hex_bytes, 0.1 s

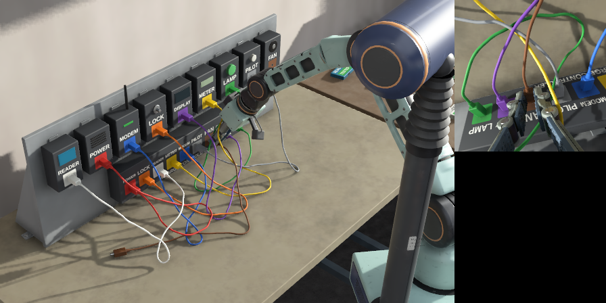R -28 1115 1625, -42 82 38, -67 0 -74, 15. Base. Camera 1209, 0 58 81, 100 0 0

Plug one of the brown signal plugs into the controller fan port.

7E47FB812800800800FFF800800800
